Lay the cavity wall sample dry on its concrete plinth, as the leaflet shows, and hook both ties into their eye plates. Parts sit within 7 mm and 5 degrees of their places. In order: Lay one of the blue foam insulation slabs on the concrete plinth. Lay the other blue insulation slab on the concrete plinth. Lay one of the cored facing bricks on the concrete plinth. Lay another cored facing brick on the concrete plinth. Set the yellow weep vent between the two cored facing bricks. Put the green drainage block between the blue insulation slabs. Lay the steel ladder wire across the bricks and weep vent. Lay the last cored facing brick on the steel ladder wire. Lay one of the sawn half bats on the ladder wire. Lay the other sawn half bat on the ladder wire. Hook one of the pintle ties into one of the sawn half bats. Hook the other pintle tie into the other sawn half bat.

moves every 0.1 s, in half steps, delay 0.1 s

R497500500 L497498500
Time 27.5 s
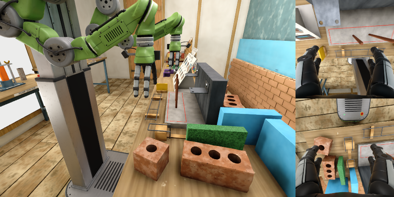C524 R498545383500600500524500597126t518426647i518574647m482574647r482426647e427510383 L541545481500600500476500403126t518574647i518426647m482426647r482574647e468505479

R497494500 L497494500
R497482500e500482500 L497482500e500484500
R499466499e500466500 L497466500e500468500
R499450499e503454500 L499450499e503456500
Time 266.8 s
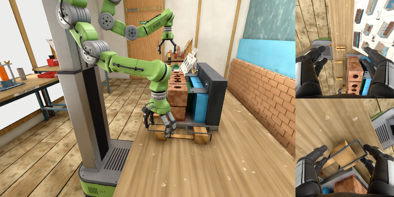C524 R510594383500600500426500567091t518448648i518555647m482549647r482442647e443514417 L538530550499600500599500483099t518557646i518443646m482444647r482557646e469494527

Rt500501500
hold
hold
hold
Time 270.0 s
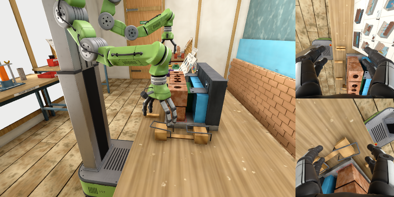C524 R510578383500600500429500570110t518438647i518564647m482563647r482436647e441511418 L538530550499600500599500483099t518557646i518443646m482444647r482557646e469494527

R500492497501528499500t500504500i500489500m500488500r500511500
R500498497500532500500t500505500i500488500m500487500r500512500
R500504497501536501500t500506500i500489498m500488495r500511498
R500506497503538500500t500508500i500489494m500488491r500511494
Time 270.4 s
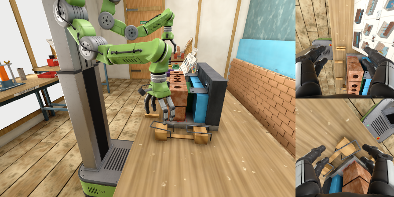C524 R510576383500600501444499583091t518444647i518551647m482549647r482449647e441510417 L538530550499600500599500483099t518557646i518443646m482444647r482557646e469494527

R499506499503538500500t500508500i500488488m500487485r500512488
R501504499500538500500t500509498i500487486m500489488r500513486
R501504499500540500500t500509494i500489490m500489493r500511490
R500506500500540500500t500509491i500489495m500490498r500510495
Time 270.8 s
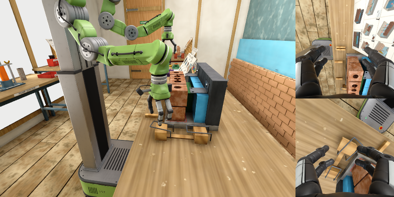C524 R511578382500600502473498596061t518456646i518533634m482531632r482468634e442511417 L538530550499600500599500483099t518557646i518443646m482444647r482557646e469494527

R500504500500538500500t500510487i500490498m500489499r500509498
R501504501499538501500t500511489i500489499m500489499r500511499
R503504503499538501500t500509493i500494500m500495500r500506500
R504504504497538500500t500507498i500495500m500495500r500505500
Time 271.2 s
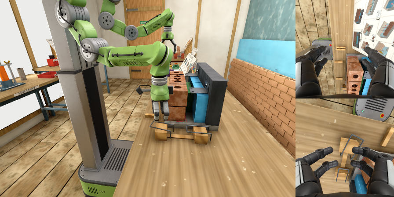C524 R511579383500600502498498600039t518468633i518522631m482520630r482477631e442512417 L538530550500600500599500483099t518557646i518443646m482444647r482557646e469494527

R504506504499538499500t500506499i500496500r500505500
R503508503500536500500t500505500m500498500r500504500
R503512503500530500500t500507500
R502518504500524500500t500506500
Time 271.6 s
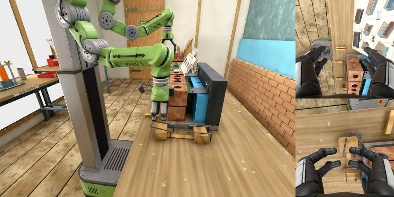C524 R512580383500600501525499597025t518476630i518517631m482516630r482483631e443513417 L538530550500600500599500483099t518557646i518443646m482444647r482557646e469494527

R502524504500518500500t500506500
R500530503500512500500t500501499i500498499m500498499r500502499
R500532500500506500500t500502498i500494497m500495497r500506497
R497522500500504500500t500501500i500499500m500499500r500501500
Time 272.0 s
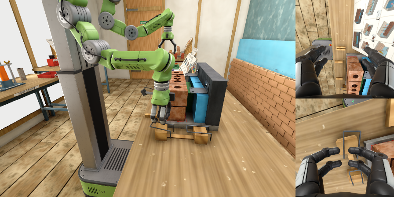C524 R513585384500600501539499592017t518483630i518516631m482515630r482485631e444514416 L538530550500600500599500483099t518557646i518443646m482444647r482557646e469494527

Rt500503500i500497499m500497499r500503499
R500498500500500497500t500501502i500503502m500503502r500497502
Rt500501501r500497501
hold
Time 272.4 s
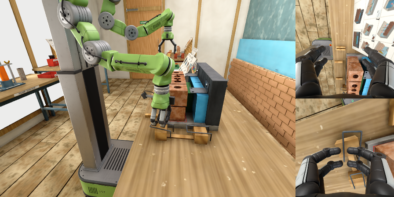C524 R513588384500600501540499592013t518485630i518513629m482513629r482488630e444514416 L538530550499600500599500483099t518557646i518443646m482444647r482557646e469494527

hold
R499510499
R499522499
R499528499
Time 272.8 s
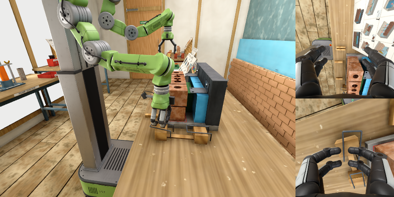C524 R513589384501600501540499592015t518485631i518515631m482515631r482485631e444514416 L538530550500600500599500483099t518557646i518443646m482444647r482557646e469494527

R497530500
R499524499499500499500
R497518500
R499508501
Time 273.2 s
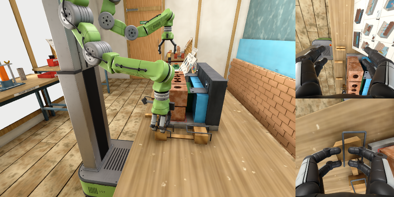C524 R513595384500600500540499592015t518485631i518515631m482515631r482484631e445515416 L538530550499600500599500483099t518557646i518443646m482444647r482557646e469494527

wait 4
Rt500499500
hold
hold
R497500497
R497500494500500503500
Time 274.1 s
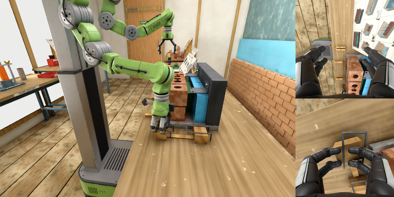C524 R513596384501600500540500592015t518484631i518515631m482515631r482484631e445515416 L538530550499600500599500483099t518557646i518443646m482444647r482557646e469494527

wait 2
R497500500
hold
Rt500503500i500497500m500497500r500503500
Rt500505500i500495500m500495500r500505500
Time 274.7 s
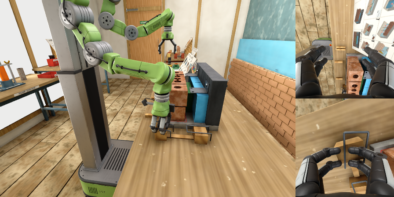C524 R513596383499600500540500592016t518484631i518515631m482515631r482485631e446515415 L538530550499600500599500483099t518557646i518443646m482444647r482557646e469494527

Rt500505500i500495500m500495500r500505500
Rt500504500i500495500m500495500r500505500
Rt500504500i500495500m500495500r500505500
Ri500495500m500495500r500505500
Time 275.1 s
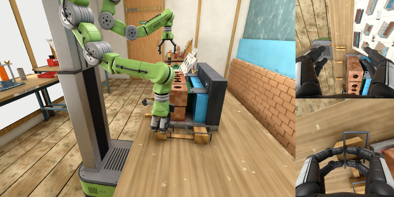C524 R513596383499600500540500592004t518490631i518510631m482510631r482490631e446515415 L538530550499600500599500483099t518557646i518443646m482444647r482557646e469494527

Rt500504500i500495500m500495500r500505500
Rt500499500i500499500m500499500r500501500
R497502500t500502498i500496497m500496497r500504497
Ri500494496m500494496r500506496
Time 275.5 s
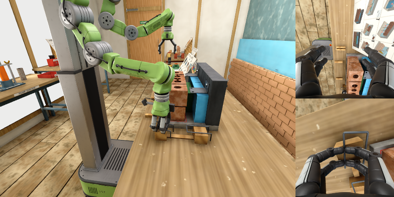C524 R513596383500600500540500592000t518491631i518507632m482508631r482492632e446515415 L538530550500600500599500483099t518557646i518443646m482444647r482557646e469494527

Ri500495496m500495496
Ri500495497
R497500500t500503498i500494496m500494496r500507496
R497494500t500504498i500493496m500493496
R499484499m500492495r500508495
R499474499t500505497i500492495m500491495r500509495
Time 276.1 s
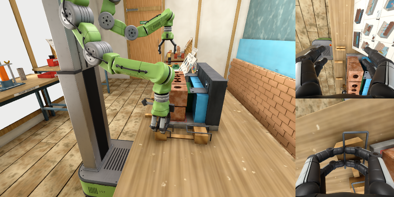C524 R513596383499600500540500592000t518492630i518507631m482508630r482492631e445515416 L538530550499600500599500483099t518557646i518443646m482444647r482557646e469494527

R499468499i500491494m500490494r500510494
R499466501
R500466500
R499470499
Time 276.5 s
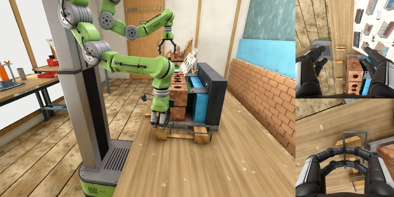C524 R513590383500600500540500592000t518492630i518507631m482507630r482492630e444515416 L538530550499600500599500483099t518557646i518443646m482444647r482557646e469494527

R499474499
R499484499
R499494501
hold
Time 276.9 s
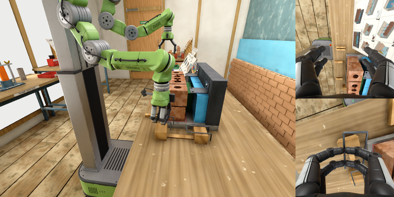C524 R513585383500600500540500592000t518492630i518507631m482507630r482492630e444514416 L538530550499600500599500483099t518557646i518443646m482444647r482557646e469494527

hold
hold
R501486499
R503470497i500490494r500511494
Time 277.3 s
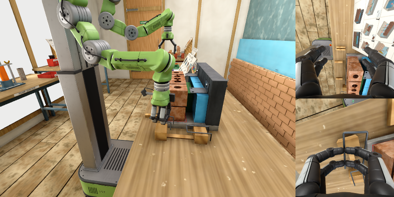C524 R513584383499600500540500592000t518492630i518507631m482507630r482492630e444514416 L538530550499600500599500483099t518557646i518443646m482444647r482557646e469494527

R508452497
R515442495501498501500
R529430492502496504500
R539422490503494506500
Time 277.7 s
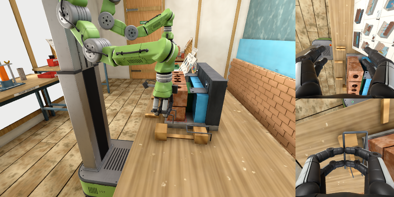C524 R517572382499600500539500592000t518492630i518507631m482508631r482492631e448511414 L538530550500600500599500483099t518557646i518443646m482444647r482557646e469494527

R546418491502492504500
R551420495503492503500
R553424505503492500500
R552426515503492497500
